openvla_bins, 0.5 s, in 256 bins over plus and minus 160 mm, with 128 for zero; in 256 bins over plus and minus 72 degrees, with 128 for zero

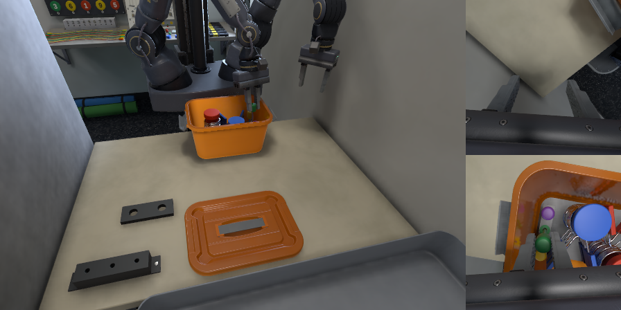R 70 -166 837, 11 88 46, -89 30 -34, 20. L 269 -238 835, -2 77 64, -82 -38 44, 65. Base. Camera 557, 1 -77 -64

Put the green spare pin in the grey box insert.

127 152 148 127 128 128 0 128 128 128 128 128 128 151 128 128 128
